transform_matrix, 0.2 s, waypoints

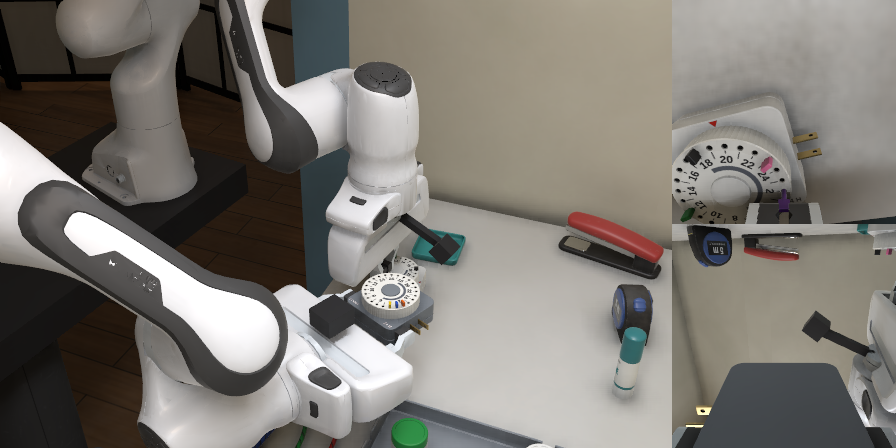R 714 37 132, 28 96 0, -96 28 0, 75. L 629 205 61, 0 0 -100, -3 -100 0, 5. Camera 1074 -588 757, -45 69 -56, 85 53 -2
right matrix: -0.001 -0.960 0.279 0.714 -0.004 0.279 0.960 0.037 -1.000 0.000 -0.004 0.132; gripper: 0.075
left matrix: 1.000 -0.027 0.005 0.629 -0.027 -1.000 -0.003 0.205 0.005 0.003 -1.000 0.061; gripper: 0.005

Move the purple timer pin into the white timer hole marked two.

right matrix: 0.000 -0.961 0.277 0.714 -0.003 0.277 0.961 0.036 -1.000 -0.001 -0.003 0.133; gripper: 0.064
left matrix: 1.000 -0.020 0.000 0.628 -0.020 -1.000 -0.001 0.205 0.000 0.001 -1.000 0.053; gripper: 0.000
